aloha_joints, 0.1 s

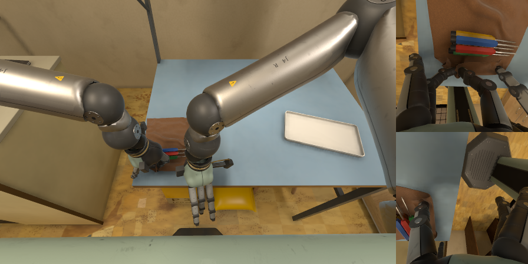R joints 104 10 -112 127 -60 2 10, 307 8 23, -10 8 -99, -96 -26 7, 126, tips 0 -77 145, 23 102 129, 0 74 147, -23 103 129. L joints 105 40 -116 138 -63 -12 -79, 375 126 32, 12 -15 -98, 11 -98 16, 0, tips 0 0 143, 23 -84 143, 0 -16 145, -23 -86 142. Torso joints 679. Base. Camera 127 0 575, 57 -1 -82, -1 -100 0
[1.829, 0.690, -2.022, 2.410, -1.097, -0.211, -1.383, 0.00, 0.000, 0.000, 0.143, 0.023, -0.084, 0.143, 0.000, -0.016, 0.145, -0.023, -0.086, 0.142, 1.816, 0.167, -1.957, 2.221, -1.039, 0.041, 0.180, 1.00, 0.000, -0.077, 0.145, 0.023, 0.102, 0.129, 0.000, 0.074, 0.147, -0.023, 0.103, 0.129, 0.679, 0.000, 0.000, 0.000]

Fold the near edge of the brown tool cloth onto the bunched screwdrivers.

[1.829, 0.690, -2.022, 2.410, -1.097, -0.211, -1.383, 0.00, 0.000, -0.021, 0.128, 0.023, -0.088, 0.139, 0.000, 0.018, 0.125, -0.023, -0.089, 0.139, 1.815, 0.168, -1.957, 2.222, -1.040, 0.042, 0.181, 1.00, 0.000, -0.075, 0.145, 0.023, 0.102, 0.129, 0.000, 0.074, 0.147, -0.023, 0.103, 0.129, 0.679, 0.000, 0.000, 0.000]
